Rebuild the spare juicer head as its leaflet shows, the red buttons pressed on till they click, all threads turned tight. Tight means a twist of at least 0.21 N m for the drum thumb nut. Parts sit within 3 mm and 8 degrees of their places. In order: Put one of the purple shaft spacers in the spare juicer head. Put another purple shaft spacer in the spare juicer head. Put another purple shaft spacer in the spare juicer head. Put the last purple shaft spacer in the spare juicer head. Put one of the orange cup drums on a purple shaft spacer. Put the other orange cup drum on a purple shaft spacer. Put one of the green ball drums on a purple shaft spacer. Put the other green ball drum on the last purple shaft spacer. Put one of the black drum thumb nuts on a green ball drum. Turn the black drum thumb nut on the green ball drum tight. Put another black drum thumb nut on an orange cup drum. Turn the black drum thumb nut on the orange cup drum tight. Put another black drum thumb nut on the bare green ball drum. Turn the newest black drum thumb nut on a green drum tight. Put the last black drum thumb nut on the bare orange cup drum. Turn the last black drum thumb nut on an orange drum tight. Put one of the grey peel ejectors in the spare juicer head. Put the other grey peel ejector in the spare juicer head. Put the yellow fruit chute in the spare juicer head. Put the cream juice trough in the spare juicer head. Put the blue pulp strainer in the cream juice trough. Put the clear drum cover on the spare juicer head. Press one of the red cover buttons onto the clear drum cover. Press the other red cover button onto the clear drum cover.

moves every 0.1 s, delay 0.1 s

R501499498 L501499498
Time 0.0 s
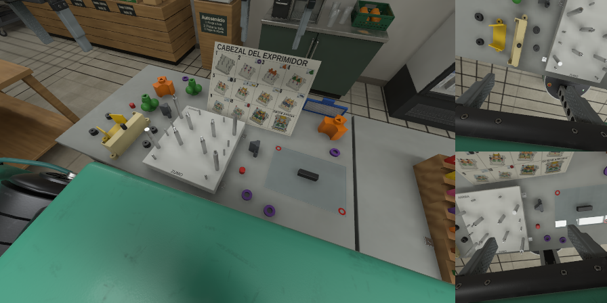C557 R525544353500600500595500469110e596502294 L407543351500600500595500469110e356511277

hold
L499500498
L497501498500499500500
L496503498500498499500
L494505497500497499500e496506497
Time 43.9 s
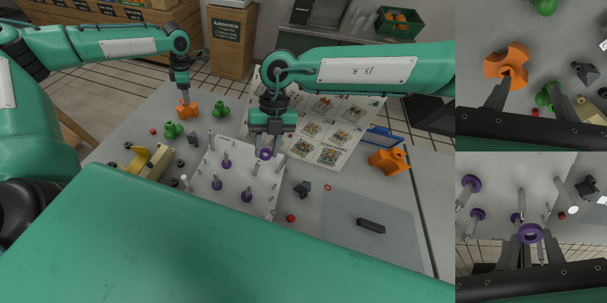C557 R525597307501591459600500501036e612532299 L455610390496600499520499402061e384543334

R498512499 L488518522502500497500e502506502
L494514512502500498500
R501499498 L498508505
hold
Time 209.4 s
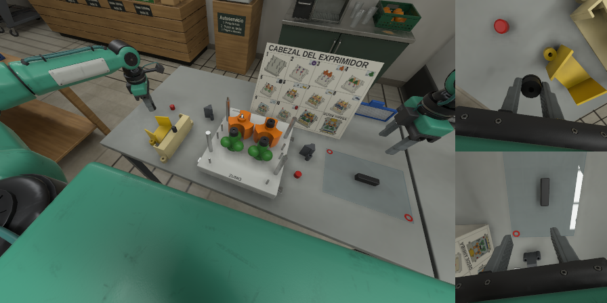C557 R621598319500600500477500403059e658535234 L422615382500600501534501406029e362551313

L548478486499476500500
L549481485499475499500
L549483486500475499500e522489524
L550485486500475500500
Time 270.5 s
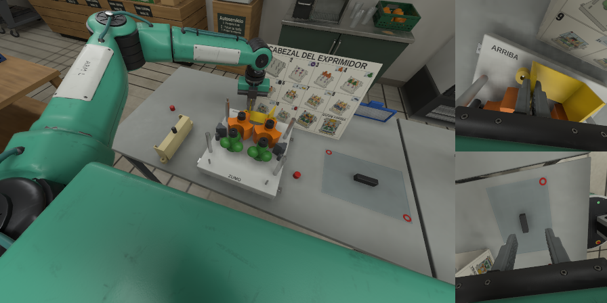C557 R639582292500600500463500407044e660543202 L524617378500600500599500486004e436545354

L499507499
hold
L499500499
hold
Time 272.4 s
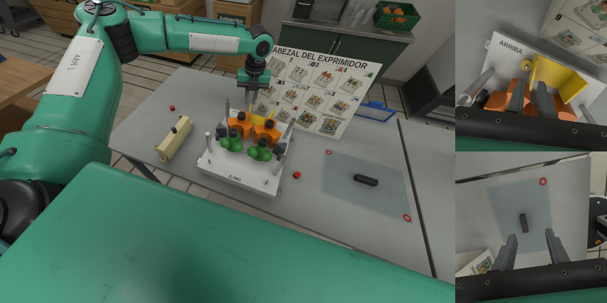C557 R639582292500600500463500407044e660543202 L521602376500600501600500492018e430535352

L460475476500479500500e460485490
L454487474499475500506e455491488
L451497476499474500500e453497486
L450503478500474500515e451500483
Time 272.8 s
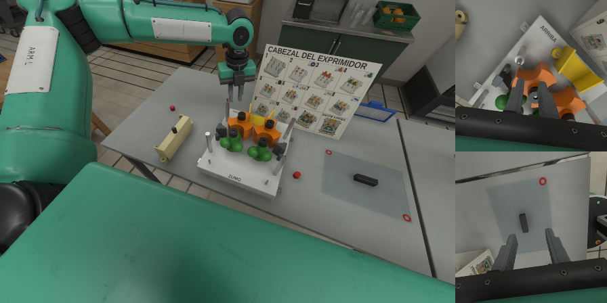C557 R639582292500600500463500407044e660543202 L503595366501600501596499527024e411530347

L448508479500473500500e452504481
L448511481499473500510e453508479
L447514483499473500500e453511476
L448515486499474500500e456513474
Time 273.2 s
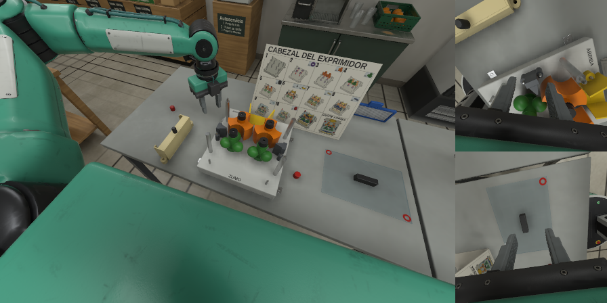C557 R639582292500600500462500407044e660543202 L481599358501600501578498563046e390533337

L449516489499475500500e456513471
L450517491500475500500
L451518493500476501500
L454518494499478501500
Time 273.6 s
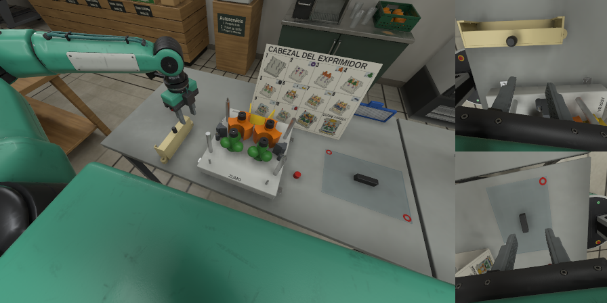C557 R639582292500600500463500407044e660543202 L459607354501600501549498587046e371540323

L463514496500483500500
L475509498500489500500
L487505499500494501500
hold
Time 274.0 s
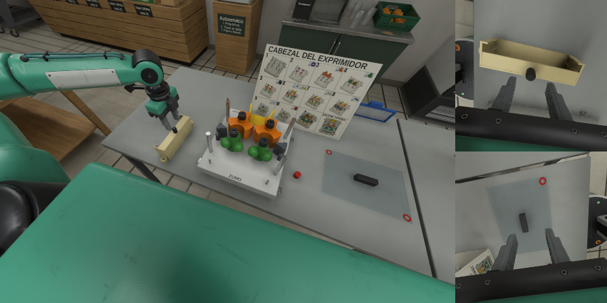C557 R639582292500600500463500407044e661543203 L447612353501600501532499595046e363545315

L500499499500500500500
L500499499
L499500499
L499505499
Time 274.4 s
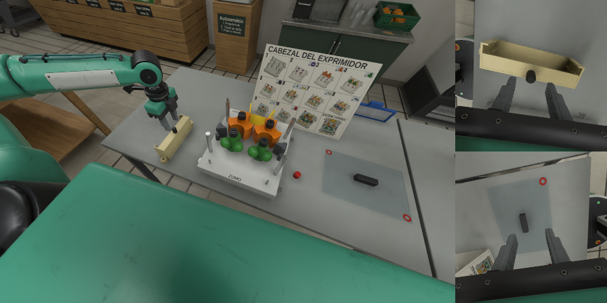C557 R639582292500600500463500407044e660543202 L447612353501600501532499595046e363545314

L499511499500500501500
L499517499
L500519500500500500500
L500516499
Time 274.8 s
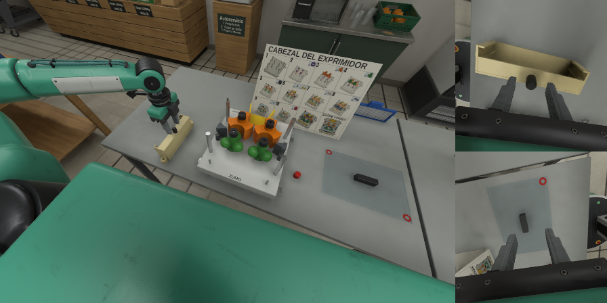C557 R639582292500600500463500407044e660543202 L447619353500600501532500595046e364547316

L499510499
L499505499
hold
hold
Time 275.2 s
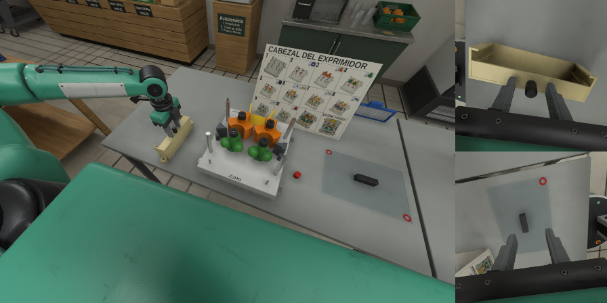C557 R639582292500600500463500407044e660543202 L447622353500600501532499595046e364547316

L500499499500500500460
L500499499500500500460
L499500499500500500460
L499500499500500500479
hold
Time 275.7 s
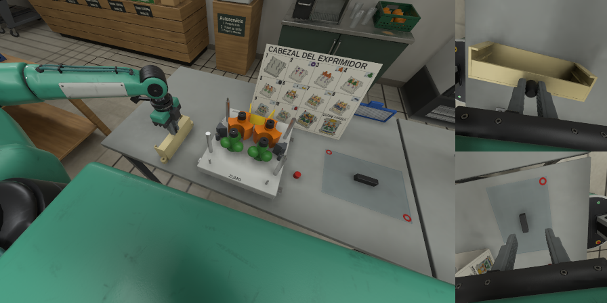C557 R639582292500600500463500407044e660543202 L447622353500600501532500595017e364547316

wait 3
L500490499e500494500
L500478499e500492499
L503464497500503500500e499490498
L507455494500506500500
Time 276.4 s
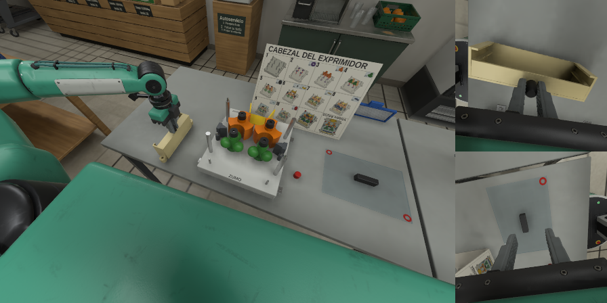C557 R639582292500600500463500407044e660543202 L447616353500600500532500595017e364545315

L514452490500510500500
L520452485500514500500
L526456481500519500500
L530461478500522500500e519476517
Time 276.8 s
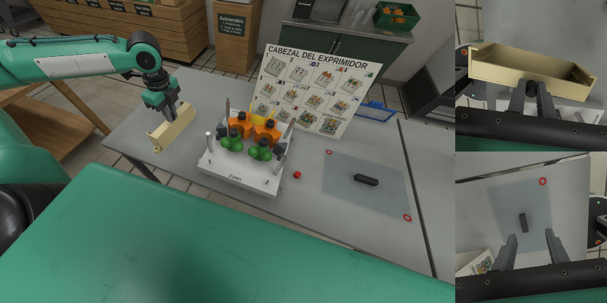C557 R639582292500600500463500407044e660543202 L454596348500600501548499588017e367538319

L534467475500525500500
L537472473500527500500
L538478472500528500500
L538482472500528500500
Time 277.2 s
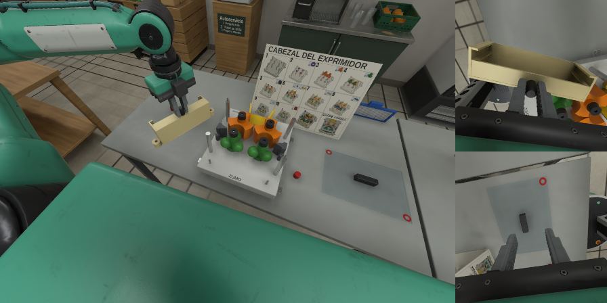C557 R639582292500600500463500407044e660543202 L470582337500600501578500563017e379528328

L538486471499529499500e538478521
L539489471499529499500
L538493471500528500500
L539496471500528500500
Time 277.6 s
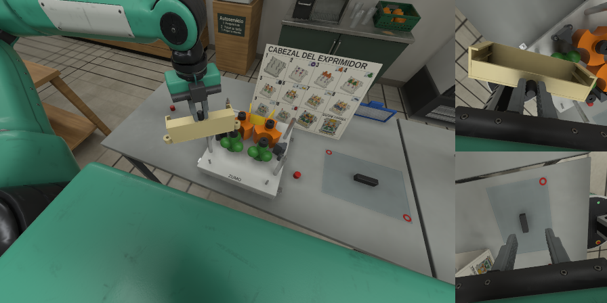C557 R639582292500600500463500407044e660543202 L487577325500600501597500524017e397519337

L538500472500528499500
L537506473500528499500
L532518476500524499500e547502516
L525529480500519499500e541509514
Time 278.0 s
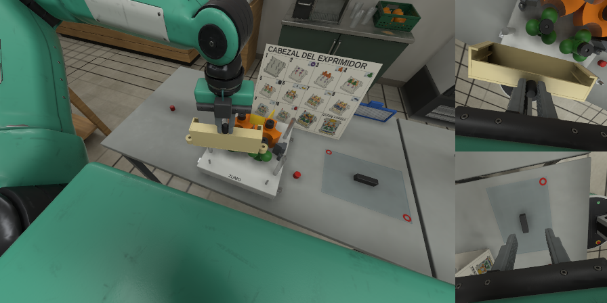C557 R639582292500600500463500407044e660543202 L503579313500600501598500482017e419517345

L513540488499511500500e527518513
L503544496
L498537500500500499500
L497526499
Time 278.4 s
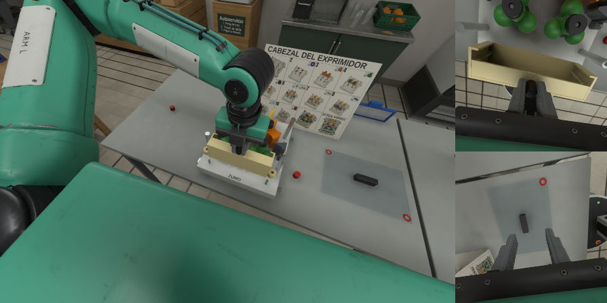C557 R639582292500600500463500407044e660543202 L509596309500600500595500468017e427525350

L498513499
hold
hold
hold
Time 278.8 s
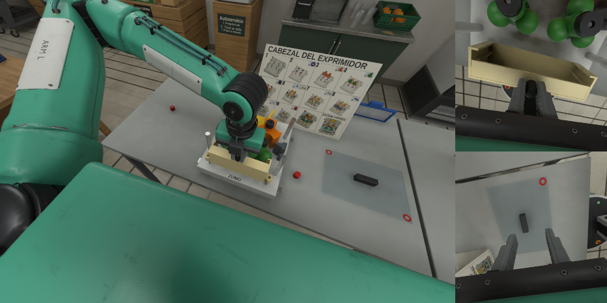C557 R639582292500600500463500407044e660543202 L509601310500600501595500469017e428527350

L499503500
L499508500
L499514499
L499517499
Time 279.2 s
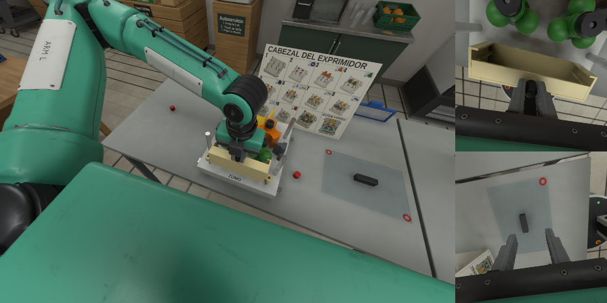C557 R639582292500600500463500407044e660543202 L509604310500600501595500469017e429530351

L499516499
L499513499
L498507499
hold
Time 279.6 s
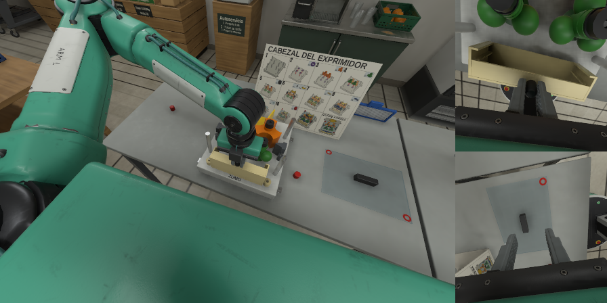C557 R639582292500600500463500407044e660543202 L509611310500600501595500469017e430534352

hold
hold
hold
R498497509500495500500 L499500500500500500514
R497495520500490500500
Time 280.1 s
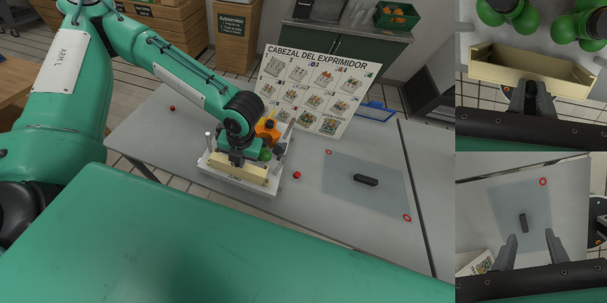C557 R639582292500600500463500407044e660542204 L509611310500600501595500469017e430534352

R496493533500484500500e500481533
R495491542500478500500e498477542 L499498499
R495489548501475500500e496479547 L499490499
R494490550501473500510e493481550 L497482500
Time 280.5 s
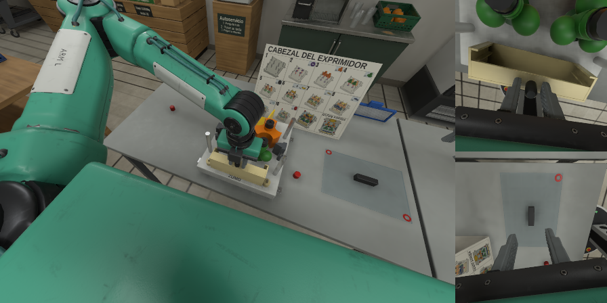C557 R638579308500600500490500401044e659534220 L509611310500600501595500469031e430533352

R494490551501473500500 L487475507
R494489551500473499520 L476473514e462486489
R494488551500473499500 L466477521
R494488552501473500511 L460483525
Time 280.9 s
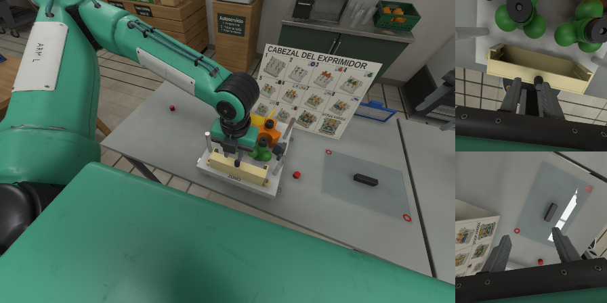C557 R635575331500600499530499405067e654527242 L502600314500600501595500469031e414528347

R495490551501473500500 L457486527
R495490551501473499500 L457486527
R495489551501474499500e472495550 L458488526
R496490550501474500500e468496551 L458489527
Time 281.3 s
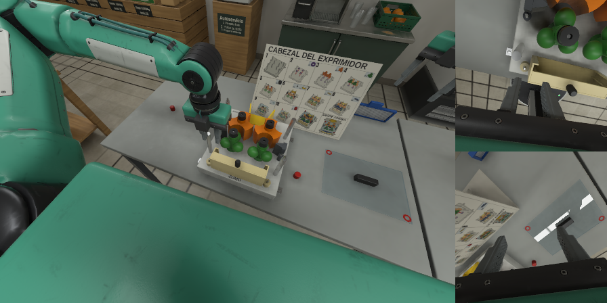C557 R634571353500600499566500425078e644525263 L484594325501600500595499469031e389531336

R496490549501474500500 L457489528
R496491545501476499500 L457489527e463509470
R497492535501481499500 L458490527
R498494524501487500500 L458490526
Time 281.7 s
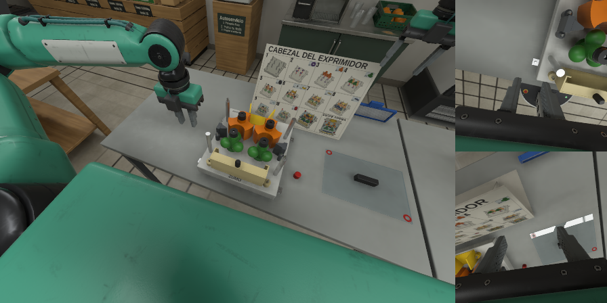C557 R632567374500600500589500454078e630525282 L466590338501600500595499468031e372536322

R500496511501493500500 L458490527
R501499502 L458490527
L458490527
L459491527
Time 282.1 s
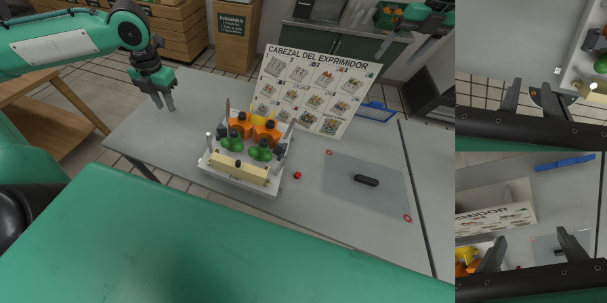C557 R632566379499600500592501462078e626526286 L447586350501600500595499468031e361542311

L460492527
L463492524
L471493518e496501493
L481495513e498497496
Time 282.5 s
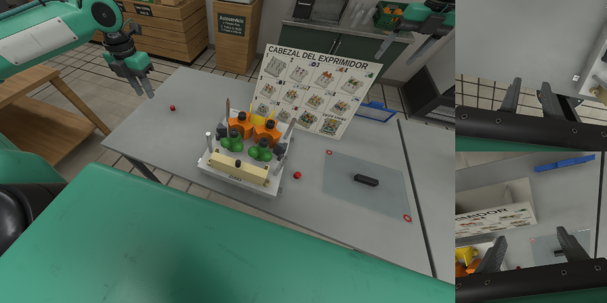C557 R632566379500600500592501462078e627525286 L430582361501600500595499469031e357545304

L490497507e500499500
Le502500503
hold
hold
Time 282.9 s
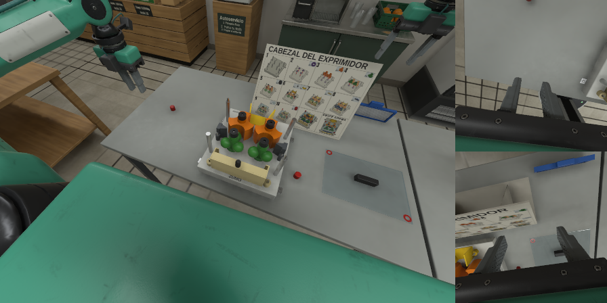C557 R632566379500600500592501462078e626526286 L426582364500600500595500469031e356545304

hold
hold
R501499497 L502498498
R502499497 L503498498
hold
